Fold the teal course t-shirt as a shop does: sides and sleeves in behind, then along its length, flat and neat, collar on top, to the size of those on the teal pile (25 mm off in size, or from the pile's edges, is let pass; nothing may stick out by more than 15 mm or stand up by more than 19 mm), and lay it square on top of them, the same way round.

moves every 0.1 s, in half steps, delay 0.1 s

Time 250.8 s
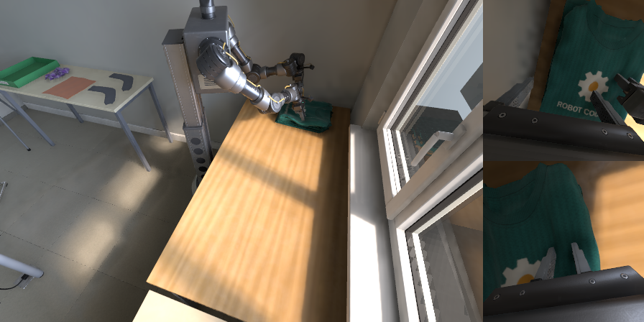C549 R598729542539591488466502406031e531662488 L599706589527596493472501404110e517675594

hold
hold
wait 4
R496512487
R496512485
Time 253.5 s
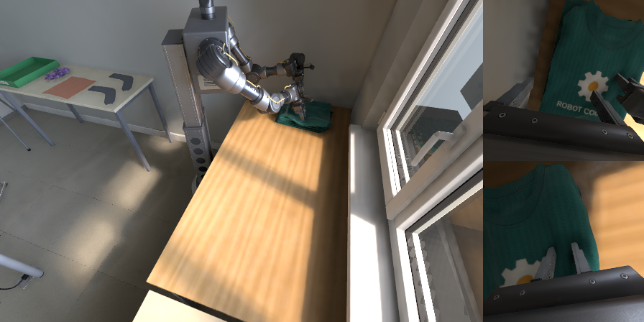C549 R598729541539591487465501406031e531662489 L599705588527596493471501404110e517675594

R504510515 L503502503
R503510508501498501509
R501510504
L501502499
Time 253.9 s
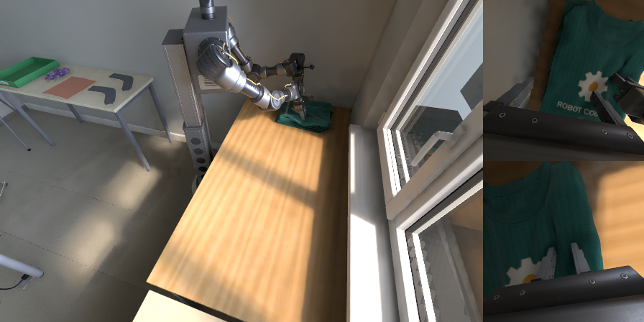C549 R599729544538591487465501406030e532660492 L599705589527596493471501404110e517675594

hold
hold
hold
R499506499
R497502494
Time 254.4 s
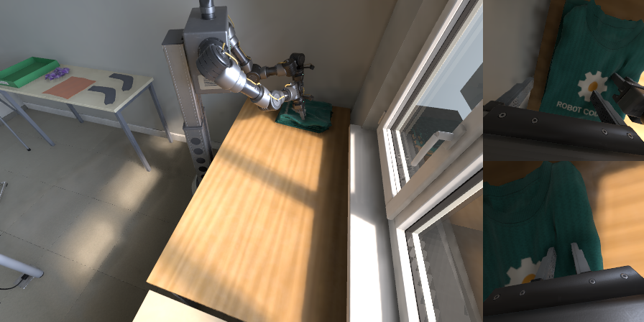C549 R599729544538591487465501406031e532660492 L599705589527596493471501404110e517675594

R499492496
R499480496500500500510
R496462490
R496448485500500500519
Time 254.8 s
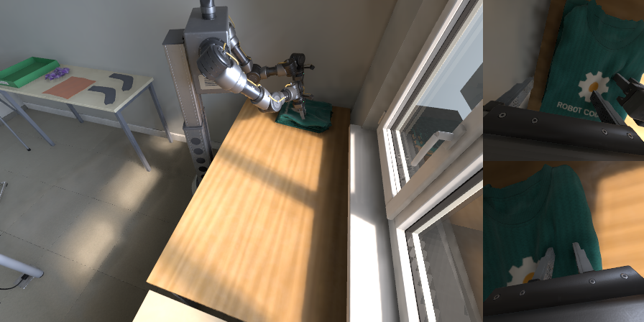C549 R598726543538591487466501406041e531662490 L599706589527596493472501404110e517675594

R494448477
R494454469501500499516
R495458465503500500500
R498460459504500499518
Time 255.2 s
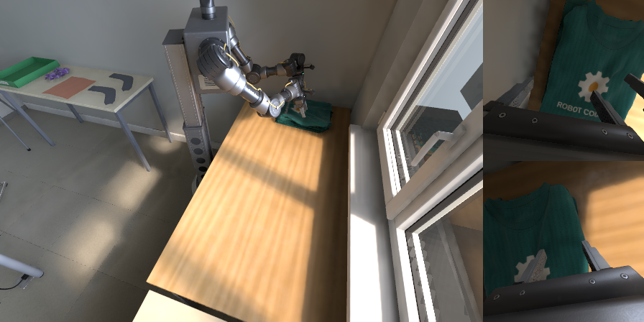C549 R597715538539591488466502406070e530665484 L599706589527596493471501404110e517675594

R502462455506500497500
R503468450507498498519
R506472448508498497500
R509480448508498497509
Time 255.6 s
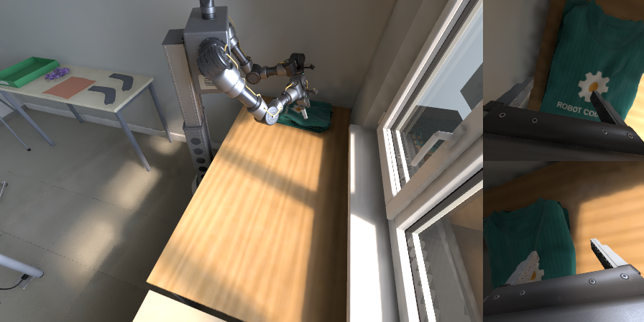C549 R597708529540591493467507406103e527670476 L599706589527596493471501404110e517675594

R509486456508498497500
R507492467
R503496483504500499500
hold
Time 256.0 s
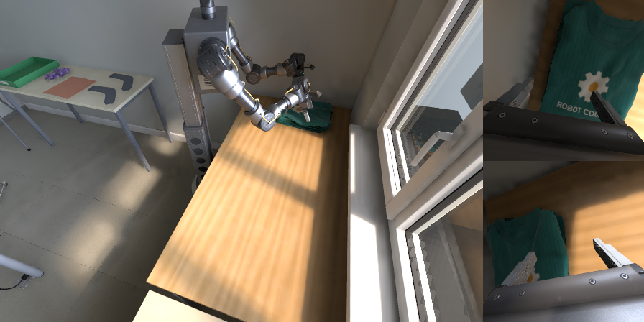C549 R599705520541591498468513406110e522674471 L599706589527596493471501404110e517675594

hold
hold
R500498500 L500496500
R500484500e500482497 L500484500e499484499
R500466500e500464497 L500466500e500466497
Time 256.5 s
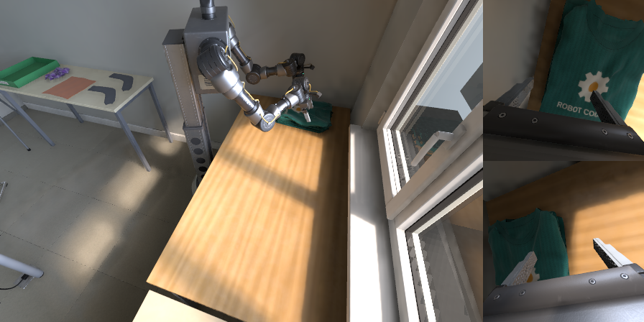C549 R599705520542591499468513406110e522674471 L599705589527596493471501404110e517675594

R499452501e500452500 L500450500e500452500
R497446500e500454503 L497444500e503452508
R499446499e500456503 L500446500e503454508
R500454500e500458500 L501454501e500456503
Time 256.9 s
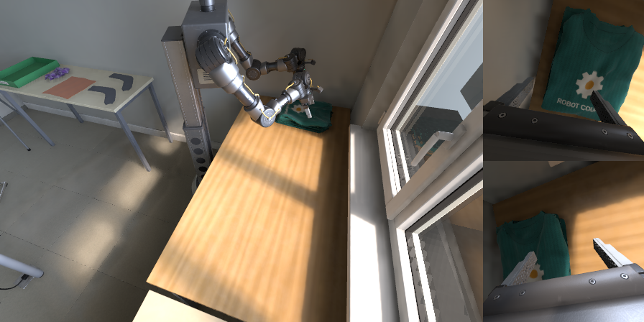C549 R599696520542591499468513406110e522666471 L599696589527596493471501404110e517667595

R500458500e500456500 L500458500e499458499
R500458500e501456499 L499458499e499456499
R500462500e501454496 L499464499e498456493
R500478500e501464493 L500478500e497468489
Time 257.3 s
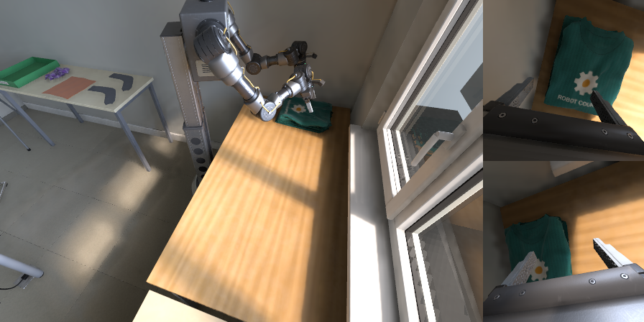C549 R599687520542591499468513406110e522657471 L599687589527596493471501404110e517658595

Re501484496
hold
hold
L500498500
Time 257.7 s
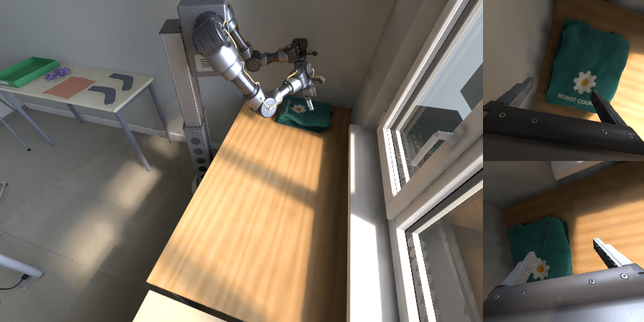C549 R599684520542591499468513406110e522653470 L599684589527596493471501404110e517654593

hold
B499500500
B491500500
B477500500
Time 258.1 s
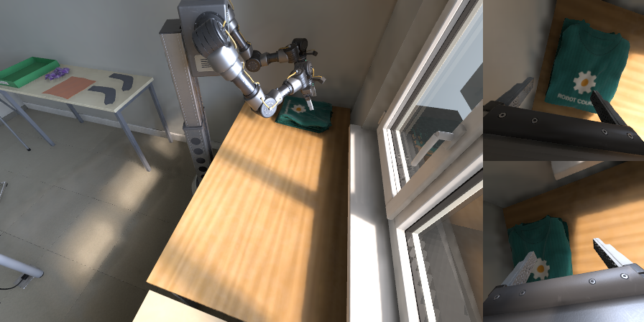C549 R599684520542591499468513406110e522653471 L599684589527596493471501404110e517654594

R494496500 B461500499
R489490500499500499500 B449500497
B442500497
B439501498
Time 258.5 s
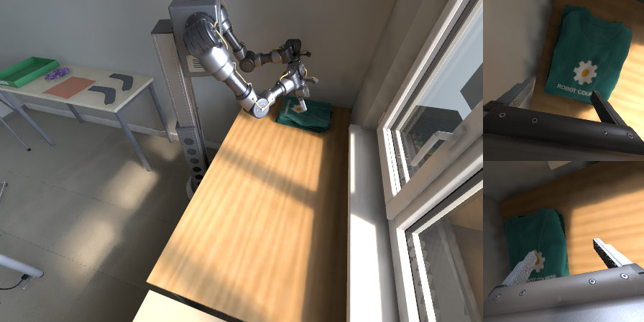C549 R586685520541591499468513406110e508653471 L586685589527596493472501404110e502654594

R499500499 B442501498
B452500500
B464500502
B480500501
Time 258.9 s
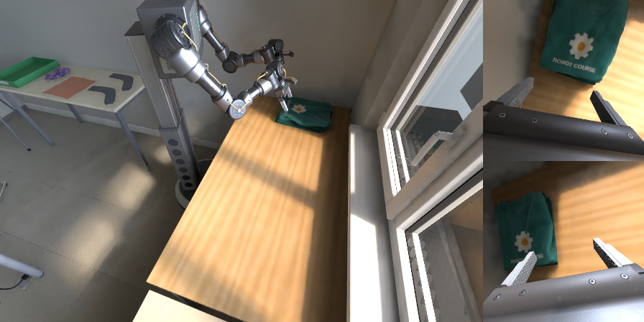C549 R561683519542591498468513406110e485653469 L561684587527596493471501404110e479654592

hold
hold
hold
hold
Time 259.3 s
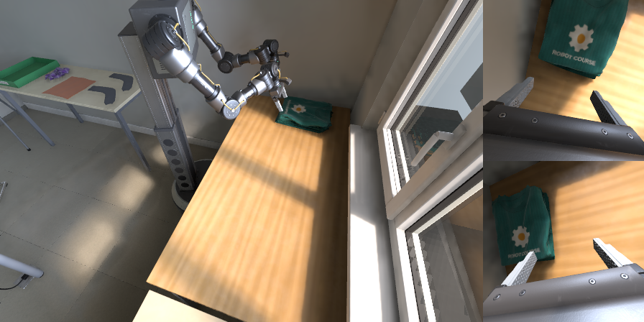C549 R556684518542591498468513406110e480652469 L556684587527596493471501404110e474654592

hold
hold
hold
hold
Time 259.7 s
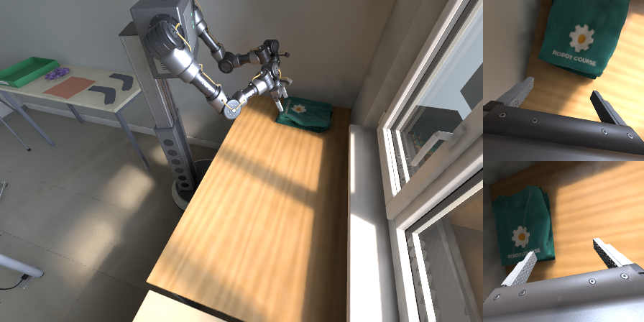C549 R556684519542591498468513406110e480652469 L556684587527596493472501404110e474654592

hold
hold
hold
hold
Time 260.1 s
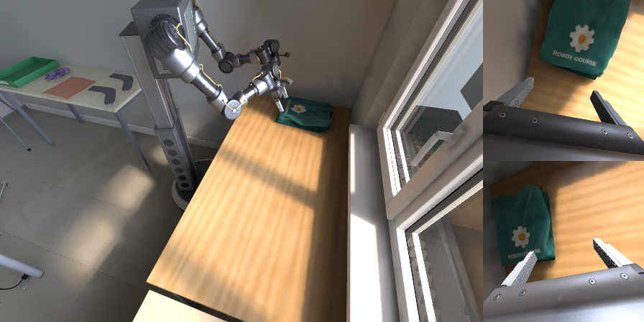C549 R557684519542591498468513406110e480652469 L557684587527596493472501404110e474654592

hold
hold
hold
hold
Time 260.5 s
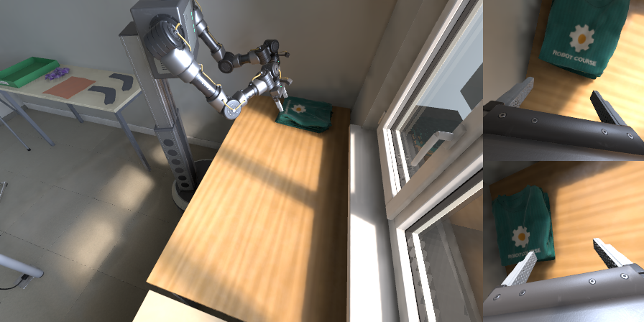C549 R557684519542591498468513406110e480652469 L557684588527596493472501404110e474654592

hold
hold
hold
hold
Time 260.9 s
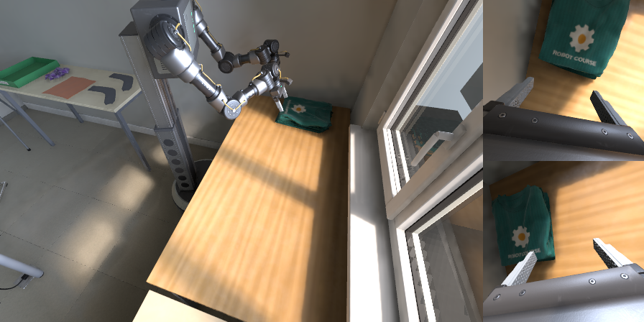C549 R557684519542591498468513406110e480652469 L557684588527596493472501404110e474654592

hold
hold
hold
